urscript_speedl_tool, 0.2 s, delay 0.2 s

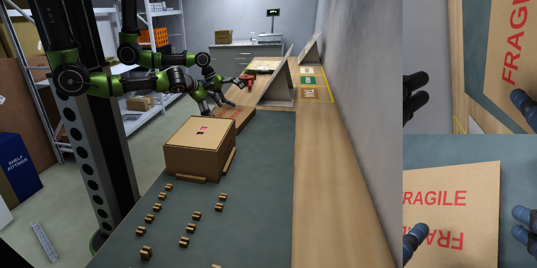R 36 395 989, 57 82 5, -31 28 -91, 88, tips 0 -53 145, 12 52 146, -12 52 146. L 142 376 1131, 79 44 -44, -36 90 24, 87, tips 0 53 146, 12 -52 146, -12 -52 147. Base. Camera 496, -3 45 89, 100 7 0

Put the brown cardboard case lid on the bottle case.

speedl(in_tool([0.000, 0.000, 0.000, 0.00, 0.00, 0.00]), a=5) # right
rq_move(76) # right
set_thumb([0.000, 0.000, 0.000]) # right
set_index([0.000, 0.000, 0.000]) # right
set_middle([0.000, 0.000, 0.000]) # right
speedl(in_tool([-0.014, 0.036, -0.028, -0.13, 0.80, 1.46]), a=5) # left
rq_move(78) # left
set_thumb([0.000, 0.000, 0.000]) # left
set_index([0.000, 0.000, 0.000]) # left
set_middle([0.000, 0.000, 0.000]) # left
set_base([0.000, 0.000, 0.00])
